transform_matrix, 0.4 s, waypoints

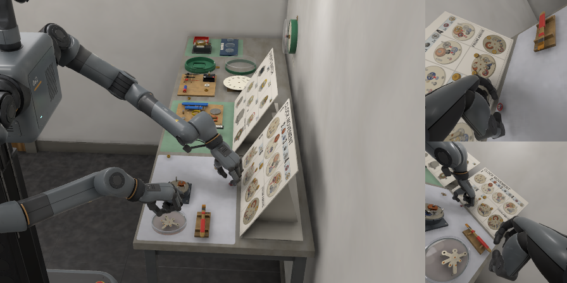R 520 -212 113, 30 9 -95, 90 29 31, 3, tips 17 32 107, 25 60 109, 6 44 74, -13 40 66. L 688 64 22, 17 13 -98, -75 66 -4, 14, tips 17 -25 107, 26 -68 109, 6 -44 75, -13 -41 66. Base. Camera 684 -1331 1092, -3 84 -55, 100 4 1
right matrix: -0.306 0.905 0.295 0.520 0.952 0.292 0.091 -0.212 -0.004 0.309 -0.951 0.113; gripper: 0.003; thumb: 0.017 0.032 0.107; index: 0.025 0.060 0.109; middle: 0.006 0.044 0.074; ring: -0.013 0.040 0.066
left matrix: -0.635 -0.754 0.167 0.688 -0.744 0.655 0.128 0.064 -0.206 -0.043 -0.978 0.022; gripper: 0.014; thumb: 0.017 -0.025 0.107; index: 0.026 -0.068 0.109; middle: 0.006 -0.044 0.075; ring: -0.013 -0.041 0.066
base: 0.000 0.000 0.000

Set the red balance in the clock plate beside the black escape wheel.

right matrix: -0.306 0.905 0.295 0.520 0.952 0.293 0.090 -0.212 -0.005 0.309 -0.951 0.113; thumb: 0.017 0.032 0.108
left matrix: -0.643 -0.748 0.168 0.697 -0.738 0.663 0.126 0.064 -0.206 -0.043 -0.978 0.001; index: 0.025 -0.068 0.109; ring: -0.013 -0.041 0.067
